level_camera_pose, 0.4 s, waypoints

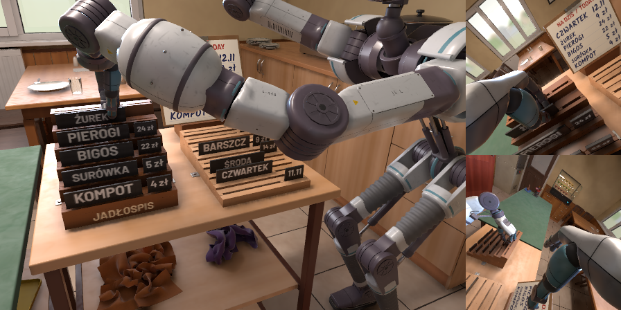R -156 -57 1051, 0 100 0, -95 0 -30, 119, tips 21 -14 152, 30 130 154, 6 130 155. L -297 253 812, -6 99 11, 37 13 -92, 7, tips 22 -44 153, 33 -72 154, 10 -71 155. Base. Camera 454, 0 42 91, 100 -1 0
R461486513500600500405500470119t500500500i500500500m500500500 L426563453494599511537513408007t500500500i500500500m500500500 B500500500

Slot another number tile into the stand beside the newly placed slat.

L426562453494599511537513408016t500503500i500496500m499494500
